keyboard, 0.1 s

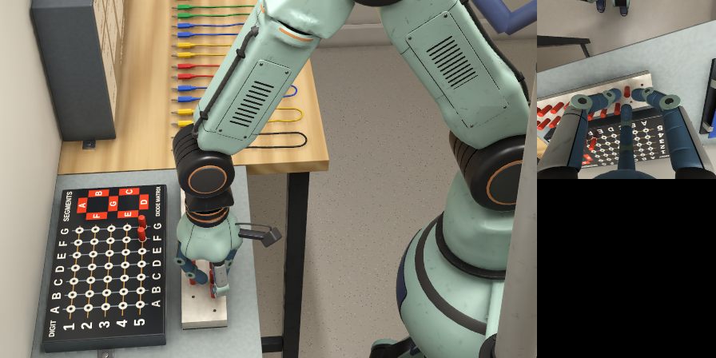R -77 972 734, 1 100 0, -65 1 -76, 18, tips 0 -17 147, 15 8 146, -15 8 147. Base. Camera 1036, 0 72 70, 100 -1 0

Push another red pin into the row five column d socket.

> f7 x10
